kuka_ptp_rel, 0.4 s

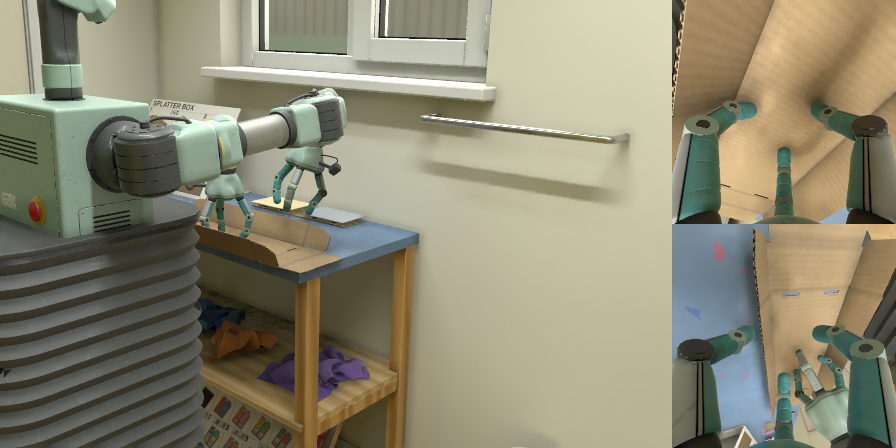R joints 97 8 -98 55 -101 114 37, 555 -23 98, -27 15 -95, -83 46 31, 74, tips 0 -45 147, 39 22 147, -39 23 146. L joints 75 29 -74 106 -145 126 91, 466 113 17, 0 0 -100, 48 88 -1, 70, tips 0 43 147, 38 -21 146, -37 -21 146. Torso joints 262. Base. Camera -593 -1152 483, 73 63 -26, 66 -75 2

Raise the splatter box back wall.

R: PTP_REL {A1 0.44, A2 1.50, A3 0.77, A4 3.77, A5 0.07, A6 -0.42, A7 2.57}
R: GRIP(74.1)
L: PTP_REL {A1 1.32, A2 0.02, A3 0.24, A4 0.36, A5 0.76, A6 1.06, A7 -0.14}
L: GRIP(77.6)
L: SET_thumb({thumb_x 0.0, thumb_y 2.9, thumb_z 1.1})
L: SET_index({index_x 1.9, index_y -1.3, index_z 0.4})
L: SET_middle({middle_x -2.8, middle_y -2.1, middle_z 0.4})
